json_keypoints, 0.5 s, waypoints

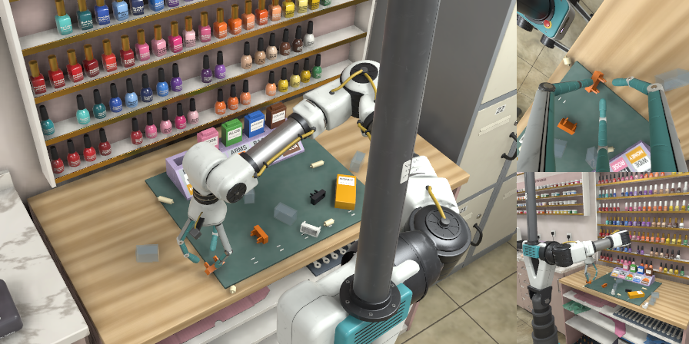R 474 -18 38, 0 0 -100, 99 16 0, 44, tips 0 -29 199, 24 14 199, -25 14 200. Base. Camera -329 477 1192, 58 -45 -68, -59 -81 4
{"arm": {"points": [474.2, -18.2, 158.4, 442.6, -23.3, 38.4, 505.9, -13.0, 38.5], "thumb": [0.0, -28.9, 199.4], "index": [24.2, 14.1, 199.3], "middle": [-24.8, 14.3, 199.7]}, "base": [0.0, 0.0, 0.000]}

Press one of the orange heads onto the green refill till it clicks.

{"arm": {"points": [460.3, -21.4, 150.0, 429.1, -25.2, 29.9, 492.3, -15.5, 30.2], "thumb": [0.0, -28.7, 199.2], "index": [24.2, 14.6, 199.3], "middle": [-25.7, 14.0, 199.2]}, "base": [0.0, -0.4, 0.000]}
